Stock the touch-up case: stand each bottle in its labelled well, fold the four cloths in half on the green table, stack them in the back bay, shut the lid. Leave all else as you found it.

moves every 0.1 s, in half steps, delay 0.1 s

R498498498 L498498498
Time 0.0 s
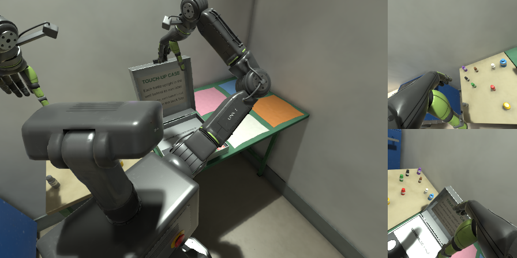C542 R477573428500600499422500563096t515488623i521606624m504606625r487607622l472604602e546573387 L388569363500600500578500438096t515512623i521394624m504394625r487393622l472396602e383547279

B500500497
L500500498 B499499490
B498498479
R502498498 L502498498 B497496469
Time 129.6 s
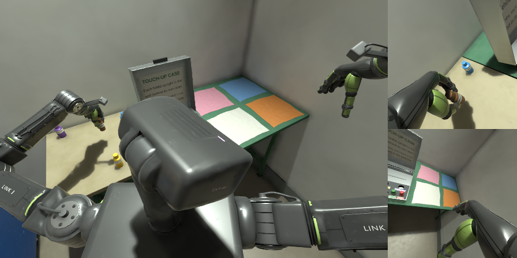C542 R599573363500600500501501600096t515488623i521606624m504606625r487607622l472604602e610574284 L391638413501600501519501402018t515472624i524438625m507440625r490457556l478458551e357605324

L580500466500508500500
L580498466500508498500
L582498468500508498500
L582500468500508498500
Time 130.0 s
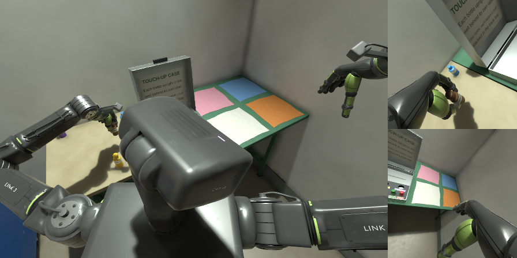C542 R599573364500600500501500600096t515488623i521606624m504606625r487607622l472604602e610574284 L409638405501600502514502401018t515473624i524438625m507441625r490457556l478458551e358605326

L580500468500508500500e514490531
L580498468500508500500t502486497e519482535
L582498466500508498500e523488540
L582500466500508498500e528494546
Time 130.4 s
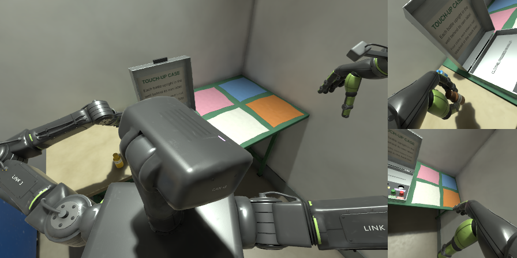C542 R599573364499600499501501600096t515488623i521606624m504606625r487607622l472604602e610574284 L427638398501600502508502400018t515473624i524438625m507441625r490457556l478458551e361603333

L580500468500508500500t502488497m499505498e532488550
L580500466500508500500t502486496i498508497m499506497e540486553
L582498466500508498500e546484555
L582498466500508498500t502488497i498507498m500505498
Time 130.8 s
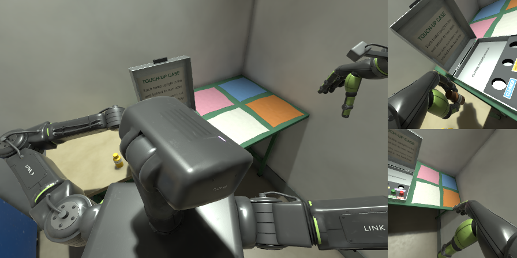C542 R599573364499600499501501600096t515488623i521606624m504606625r487607622l472604602e610574284 L445638390502600503502503400018t515472624i524438625m506441625r490457556l478458551e369601344

L580500466500508500500t502486496i498508497m500505498
L580500468500508500500t502491498i499506498m500503499
L580498468500508498500
L576498468500508498500
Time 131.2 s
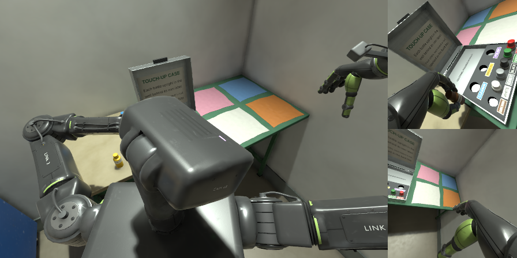C542 R599573364499600499501501600096t515488623i521606624m504606625r487607622l472604602e610573284 L463638383503600503496503400018t516473624i524438625m506441625r490457556l478458551e382598357

L570502469500506498500
L552514476500506498500e558492528
L535526483
L517534491
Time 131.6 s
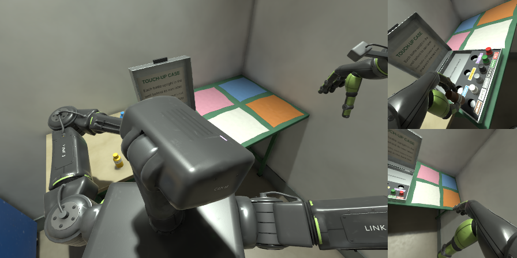C542 R599573364499600499501501600096t515488623i521606624m504606625r487607622l472604602e610573284 L477640377503600503491503400019t516473624i524438625m506441625r490457556l478458551e397596366

L506538498
L500536500
L498530500
L498518500
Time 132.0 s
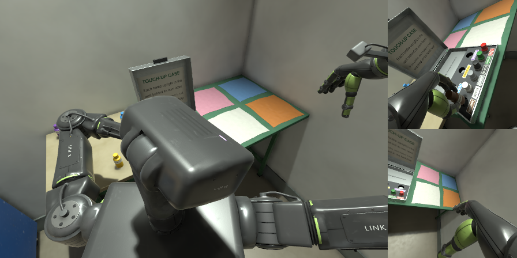C542 R599573364499600500501500600096t515488623i521606624m504606625r487607622l472604602e610573284 L479649376504600502491503400019t516473624i524438625m506441625r490457556l478458551e400600368

L498504500502500500500
hold
Lt500490498
hold
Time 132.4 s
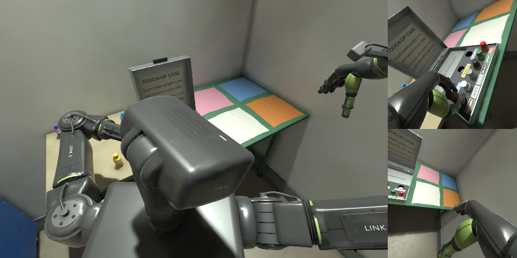C542 R599573364499600500501500600096t515488623i521606624m504606625r487607622l472604602e610573284 L479650376504600503491504400019t516473624i524438625m506441625r490457556l478458551e400601368

hold
hold
L496498500
hold
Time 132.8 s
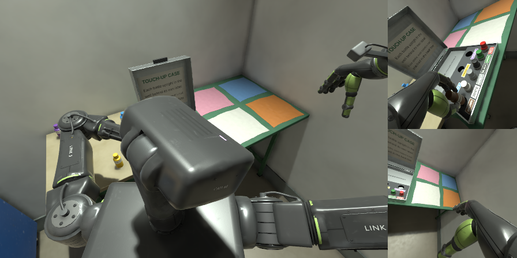C542 R599573364499600500501500600096t515488623i521606624m504606625r487607622l472604602e610573284 L479650376504600503491504400019t515473624i524438625m506441625r490457556l478458551e400601368

hold
L498500498
hold
L498502500
L498506500
L498510498
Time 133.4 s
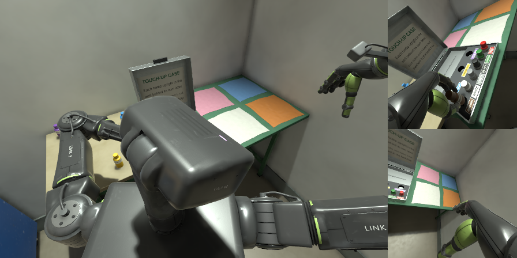C542 R599573364499600500501500600096t515488623i521606624m504606625r487607622l472604602e610573284 L479650376504600503491504400019t515473624i524438625m506441625r490457556l478458551e400602368

L498512498
L498510498
L498508500
L498506500
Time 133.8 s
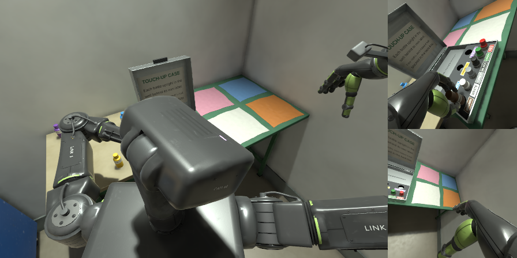C542 R599573364499600500501500600096t515488623i521606624m504606625r487607622l472604602e610573284 L479653376504600503491503400019t515473624i524438625m506441625r490457556l478458551e400603368

L498506500
L500508500
L500508500
L498504498
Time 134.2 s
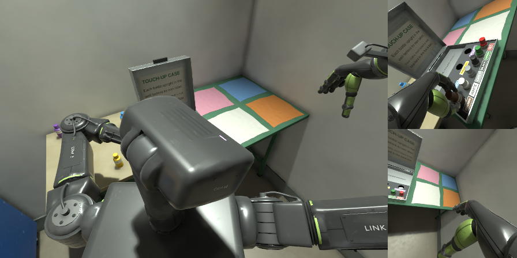C542 R599573364499600500501500600096t515488623i521606624m504606625r487607622l472604602e610573284 L479655376504600503491504400019t515473624i524438625m506441625r490457556l478458551e400605368

hold
L498500500
hold
hold
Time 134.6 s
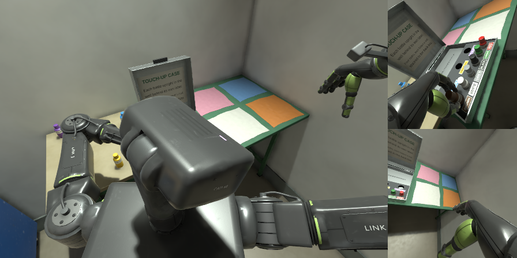C542 R599573364499600500501500600096t515488623i521606624m504606625r487607622l472604602e610573284 L479656376504600503491503400019t515473624i524438625m506441625r490457556l478458551e400605368

L498504500
L498510500
L498514500
L498514498
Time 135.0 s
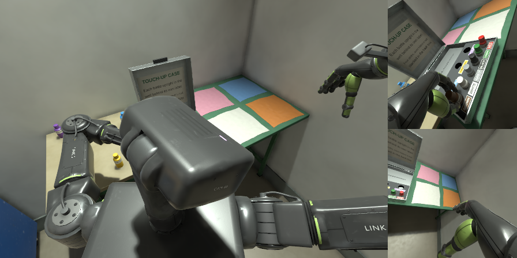C542 R599573364499600500501500600096t515488623i521606624m504606625r487607622l472604602e610573284 L479657376504600503491504401019t515473624i524438625m506441625r490457556l478458551e400606368

L500514498
L500512500
L498506500
hold
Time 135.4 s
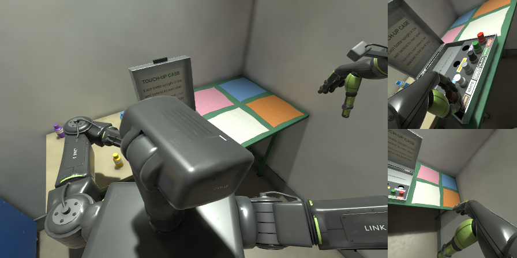C542 R599573364499600499501501600096t515488623i521606624m504606625r487607622l472604602e610573284 L479660376504600503491503400018t515473624i524438625m506440625r490457556l478458551e400608369

hold
L498502500t501493498i499505498m500502499
Lt500498500i500502500m500501500
Lt500501500i500499500m500499500
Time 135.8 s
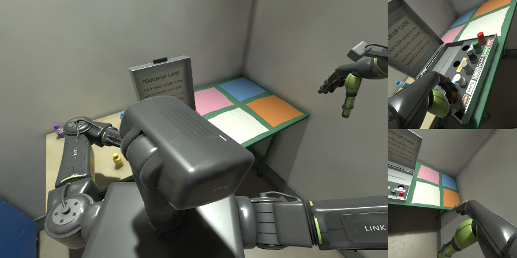C542 R599573364499600500501500600096t515488623i521606624m504606625r487607622l472604602e610573284 L479660376504600503491503400019t515473624i524438625m506440625r490457556l478458551e400608369

Lt500503500i500497500m500497500
Lt500506500i500495500m500495500
Lt500509500i499491500m500488500r500502504l500502503
Lt500509500m500490500r500501504l500501503
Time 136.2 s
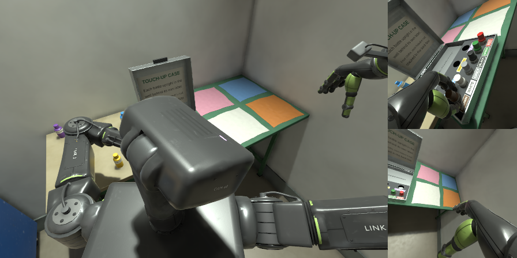C542 R599573364499600500501500600096t515488623i521606624m504606625r487607622l472604602e610573284 L479661376504600503491503400025t515475624i524434625m506436625r490457556l478458551e400608369

Lt500508500i500496500m500494500r500502507l501502506
Lt500506500l501501503
Lr500500504
L498500498r500500502l500500502
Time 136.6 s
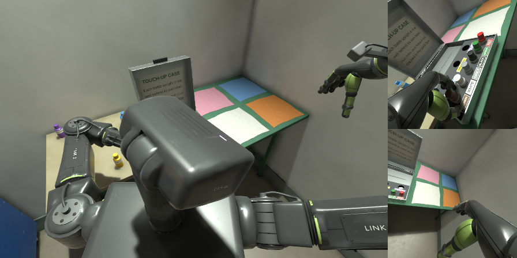C542 R599573364499600500501500600096t515488623i521606624m504606625r487607622l472604602e610573284 L479661376504600503491503400038t515481624i524428626m506428625r490460563l478460556e400608369

L498490498t501503501r500500502
L498480498t501502501r500500502e502478500
L498470498t500496501r500500502l500500502e500476500
L498464498t500494500e502476498
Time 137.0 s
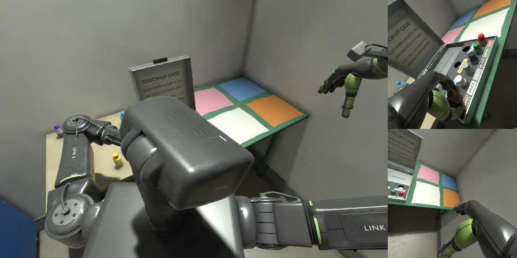C542 R599573364499600499501501600096t515488623i521606624m504606625r487607622l472604602e610573284 L479658376504600503491503400041t515484625i524428626m506428625r490459565l478460558e400606368

L498460500e502476498
L498462500l501501501
L498466500
L498476498
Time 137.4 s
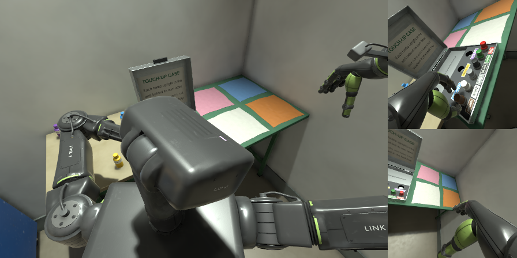C542 R599573364499600500501500600096t515488623i521606624m504606625r487607622l472604602e610573284 L479650376504600503491504401035t515478625i524428626m506428625r490459566l479461560e400601368

L498486500
L498494500
hold
hold
L488490501
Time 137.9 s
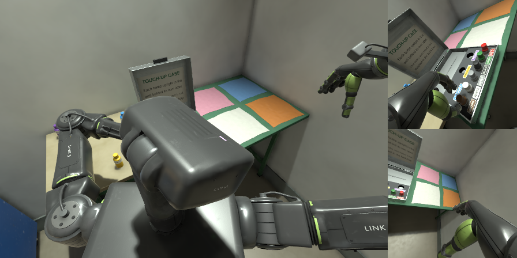C542 R599573364499600500501500600096t515488623i521606624m504606625r487607622l472604602e610573284 L479647376504600503491504400035t515478624i524428626m506428625r490459566l479461560e400600368

L476480502
L462468503
L448460506
L433462511500498502500
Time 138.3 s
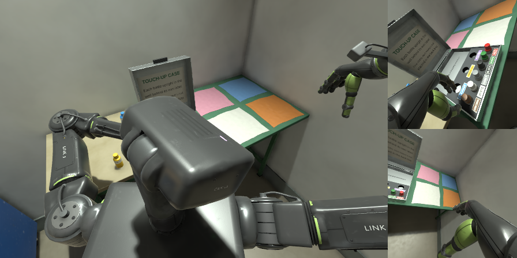C542 R599573364499600499501501600096t515488623i521606624m504606625r487607622l472604602e610573284 L474643377504600503491504400035t515478624i524428626m506428625r490459566l479461560e394598365

L421468516498496502500t500501500i500499500m500499500
L415480520498494500500e423500438
L414492525500492500500
L414496527500492500500m500499500
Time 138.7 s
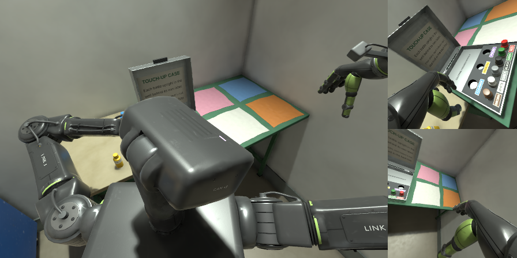C542 R599573364499600500501500600096t515488623i521606624m504606625r487607622l472604602e610573284 L458637380503600503494503400036t515479624i524427626m506427625r490459566l479461560e378597353

L414498527498492500500t500501500i500499500m500499500
L412500527498492500500m500499500
L412500527500492502500t500502500i500498500m500498500
L414498527500492502500
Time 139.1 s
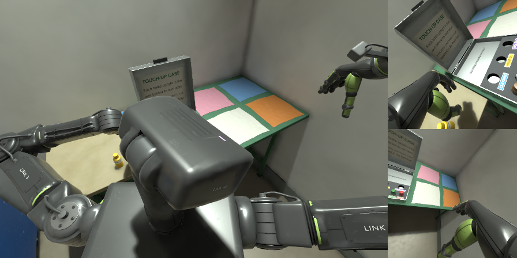C542 R599573364499600500501500600096t515488623i521606624m504606625r487607622l472604602e610574284 L439636386503600502500502400038t515480624i524427626m506426625r490459566l479461560e365601339

L414498527500492500500t500502500
L414498527500492500500
L414500527500492500500t500502500i500499500m500499500
L414500529500492502500
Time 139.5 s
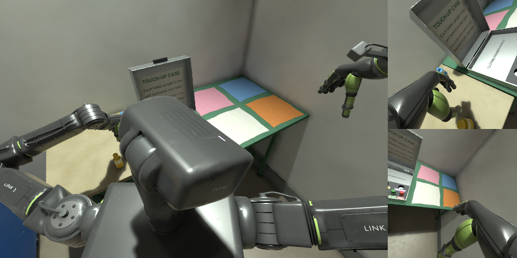C542 R599573363499600500501500600096t515488623i521606624m504606625r487607622l472604602e610574284 L420636392502600502506502400041t515481624i524425626m506425625r490459566l479461560e358605325

L414498529500492502500i500498500m500498500
L414498527500492500500t500501500m500499500
L414500527500492500500t500501500m500499500
L416498526500492500500m500499500
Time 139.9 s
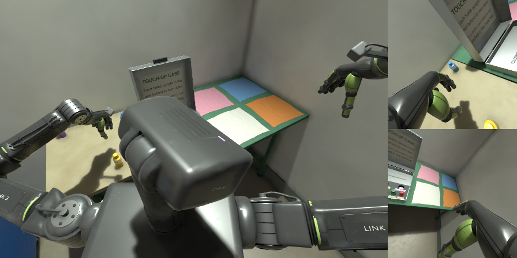C542 R599573363499600500501500600096t515488623i521606624m504606625r487607622l472604602e610574284 L401636398502600502511502401044t515483624i524423626m506423625r490459566l479461560e354607317

L416498526498492502500t500502500i499498500
L416498528500492502500m500499500e499496490
L416500528500492500500t500502500i500498500m500498500e499494492
L414498527500490500500
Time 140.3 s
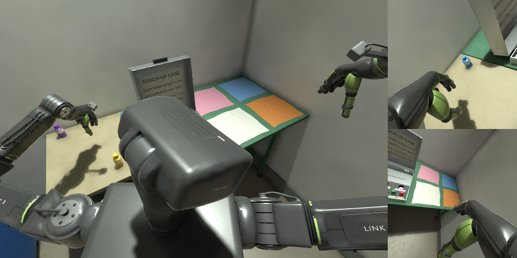C542 R599573363499600500501500600096t515488623i521606624m504606625r487607622l472604602e611573284 L382636405501600501517501402047t515484624i523422626m506422625r490459566l479461560e354607314

L416498526500492502500t500502500i500499500
L416498526500492502500t500501500
L416500528500492502500t500501500i500499500m500499500
L416500528500492502500t500501500i500499500
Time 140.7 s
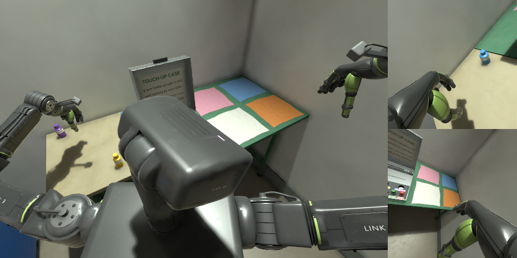C542 R599573363499600500501500600096t515488623i521606624m504606625r487607622l472604602e611574284 L363636410501600501524500403050t515486624i524421626m506421625r490459566l479461560e354606315

L418498526500492500500t500502500i500498500m500498500
L418498526500492500500
L418498528500492502500
L424502528500492502500i500499500
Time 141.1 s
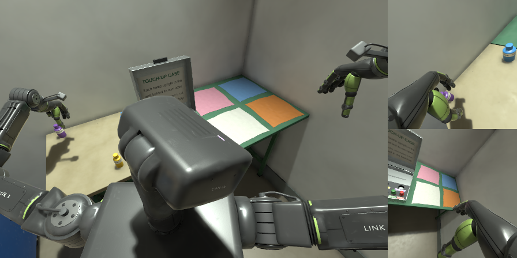C542 R598573364500600500501500600096t515488623i521606624m504606625r487607622l472604602e611574284 L344636417501600500529500404053t515487624i524419626m506419625r490459566l479461560e356606320

L432504523500492502500t500501500m500499500e517488537
L447508520500494502500
L461510517
L471518514
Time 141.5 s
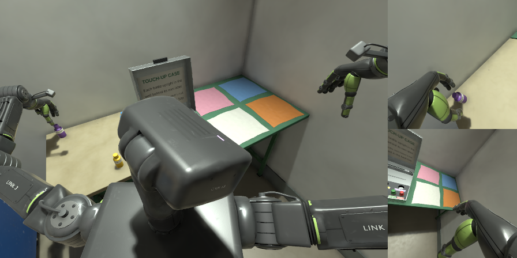C542 R598573364500600500501500600096t515488623i521606624m504606625r487607622l472604602e610574284 L329637422500600500535499406055t515488624i524418626m506418625r490459566l479461560e359604329

L477522514
L481526511
L485526511
L487524511
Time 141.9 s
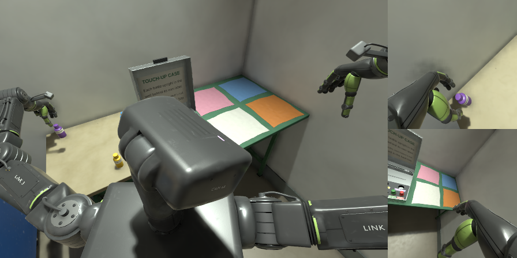C542 R598573364500600500501500600096t515488623i521606624m504606625r487607622l472604602e610574284 L323642425500600499535500406055t515488624i524418626m506418625r490459566l479461560e362605335

L489522511
L494512504
hold
L498500500500498500500
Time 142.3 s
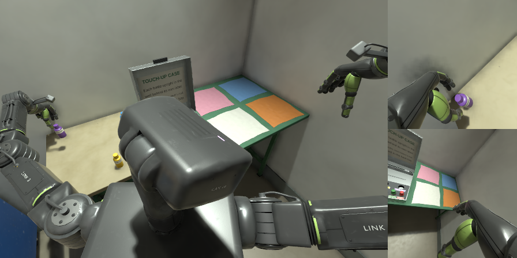C542 R599573364500600500501500600096t515488623i521606624m504606625r487607622l472604602e610574284 L321647427499600500535500406055t515488624i524418626m507419625r490459566l479461560e364607339

hold
L500500500m499498500
hold
Lm499497500
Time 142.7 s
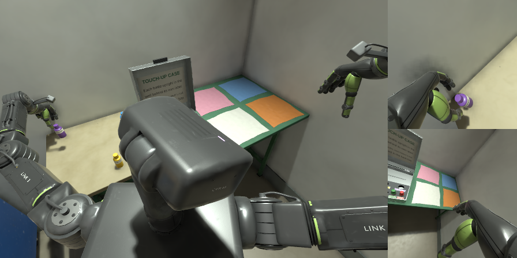C542 R599573363499600500501500600096t515488623i521606624m504606625r487607622l472604602e610574284 L321647427499600500535500406055t515488624i524418626m507419625r490459566l479461560e364607339

L498502500
L498512500
L496524502m500497499
L496532502m500497499
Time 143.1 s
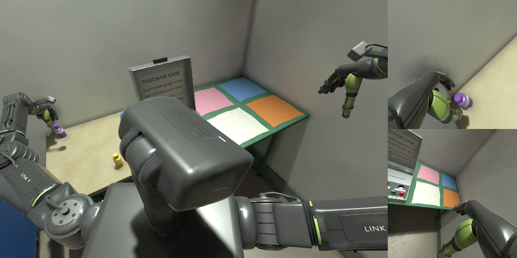C542 R599573363499600500501500600096t515488623i521606624m504606625r487607622l472604602e610574284 L321649427499600500535501406055t515488624i524418626m506419626r490459566l479461560e364608338

L496534504t500499500
L496534504
L496530504m499498500
L498528504t500499500i500501500
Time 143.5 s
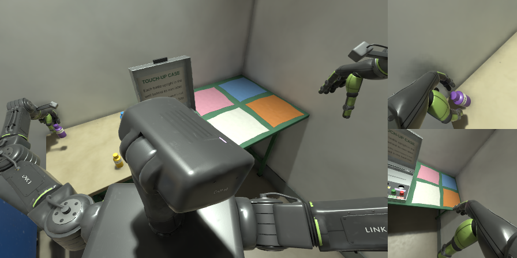C542 R599573363499600500501500600096t515488623i521606624m504606625r487607622l472604602e610574284 L320655427499600501535502406053t515488624i524418626m507421625r490459566l479461560e364610338

L498528506m500499501
L498524506t501494500i500503500m500501500r500500499l500500499
L500522504t501489499i500505500m500502500r500500497l500500497
L500516502t501484498i500508499m499505499l501500497
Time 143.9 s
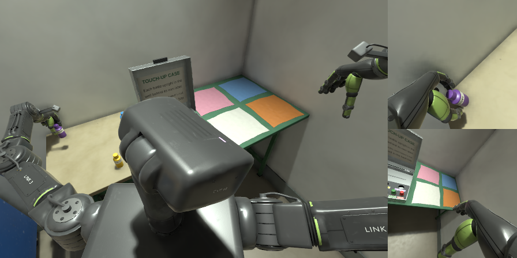C542 R599573363499600500501500600096t515488623i521606624m504606625r487607622l472604602e610574284 L320659427498600501535502406048t515485625i524420626m507424625r490460566l479461559e364612338

Lt501485498i499509499m500507499r500500497
Lt500487498i499509499m500507499r500500497l501499497
L502498500t500490498i499508499m500507499r500500497
Lt500494499i500506500m500504500r500500497
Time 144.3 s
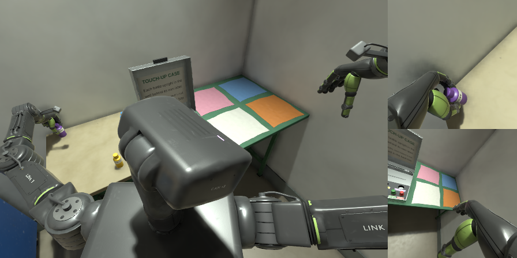C542 R598573364500600499501501600096t515488623i521606624m504606625r487607622l472604602e610574284 L320661427499600500535501406030t516473623i523427625m506430624r490460562l479461556e365613339

Lm500504499r500500497l500500498
Li500505499l500500498
Lt501493498r500499497l500500498
Lt501491498i499506499m500505499l500499498
hold
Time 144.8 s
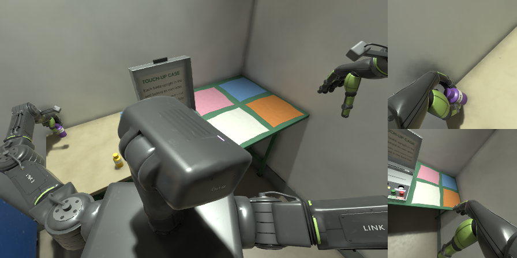C542 R598573364500600499501501600096t515488623i521606624m504606625r487607622l472604602e610574284 L320661427499600500535500406029t515474624i524428625m506431625r490459558l479460553e365613339

Lr499499498
hold
Li500506499r499499499l500499499
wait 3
L502500500
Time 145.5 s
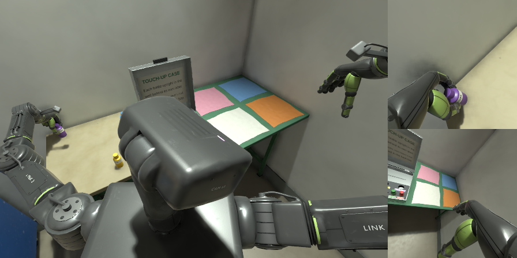C542 R598573364500600500501500600096t515488623i521606624m504606625r487607622l472604602e610574284 L320661427499600500535500406029t516474624i524429625m506431625r490458556l478458551e365613339

L504500500
hold
Lr500499500
hold
Lt502489498i499506499
L500492500t502486497i499508499m499506499
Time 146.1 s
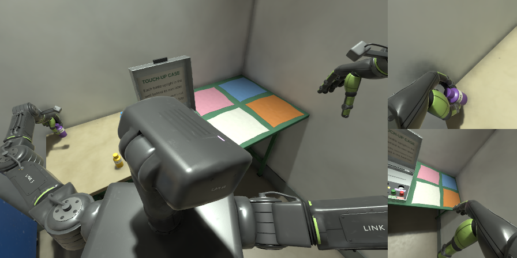C542 R599573364500600500501500600096t515488623i521606624m504606625r487607622l472604602e610574284 L321661427499600500535500406029t516474624i524429625m506431625r490457556l478458551e365613339

L500478500i499508498m499507498
L502462500t501491498i499506499m500504499
L502450498
L500442498t501490498
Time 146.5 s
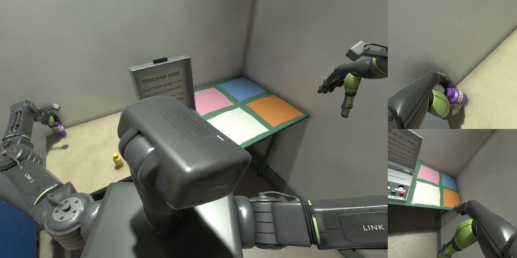C542 R598573364500600499501501600096t515488623i521606624m504606625r487607622l472604602e610574284 L321657427499600500535500406028t516474624i524429626m506432625r490457556l478458551e365611339

L500440498t501488497i499507498m500505498
L504442500t501487496i499508498
L510444497t501486496i499509498m500506498
L522450494500502500500
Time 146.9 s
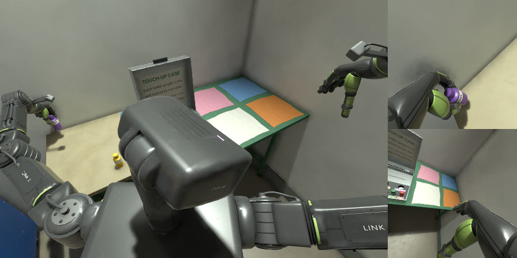C542 R598573364500600499501501600096t515488623i521606624m504606625r487607622l472604602e610574284 L321645427499600500536500407028t516474624i524429625m506432625r490457556l478458551e365606340

L541460487500504500500e477488462
L559474481500506500500e470494448
L574488476500508500500
L584494476500510500500
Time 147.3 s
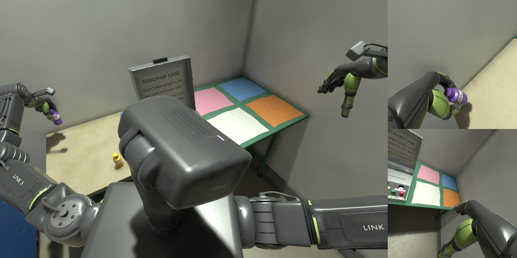C542 R598573364500600499501501600096t515488623i521606624m504606625r487607622l472604602e610574284 L329637425499600500533500406028t516473624i524429625m506432625r490457556l478458551e361604333

L586498475498510498500
L584498476498508498500
L585498478500508500500
L587498477500510498500
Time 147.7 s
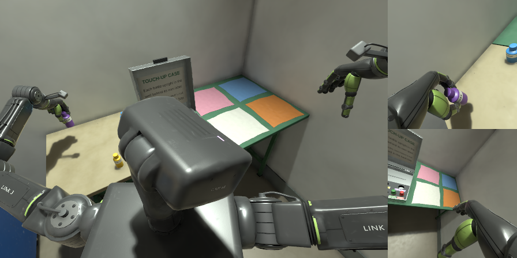C542 R598573364500600499501501600096t515488623i521606624m504606625r487607622l472604602e610573284 L348636419499600500526500404028t516473624i524429625m506432625r490457556l478458551e356606323

L587498477500510498500
L584498476500508498500
L584498476500508500500
L585498478500508500500e500494496
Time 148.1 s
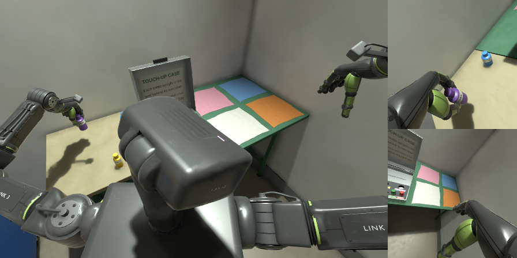C542 R599573364500600499501501600096t515488623i521606624m504606625r487607622l472604602e610573284 L367636414499600500520500402028t516473624i524429625m506432625r490457556l478458551e355607318

L585498478498510498500e500494500
L585498478498510498500e503496508
L587498477500508500500e503496510
L585498478500508500500
